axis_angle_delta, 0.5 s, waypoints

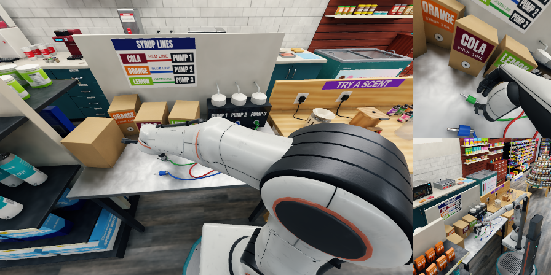R 454 391 60, 1 13 -99, 100 -6 0, 31, tips 21 41 177, 34 93 178, 8 93 178, -14 57 94, -30 55 85. Base. Camera 22 163 622, 71 4 -70, 6 -100 0

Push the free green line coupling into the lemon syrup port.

position: 0.3 0.9 -4.0; rotation: 0.71 -0.52 -0.46 0.3; thumb: 0.0 0.0 0.0; index: 0.0 0.1 0.0; middle: 0.0 0.0 0.0; ring: 0.0 0.0 -0.1; little: 0.1 0.0 -0.1
base: 0.0 0.0 0.0
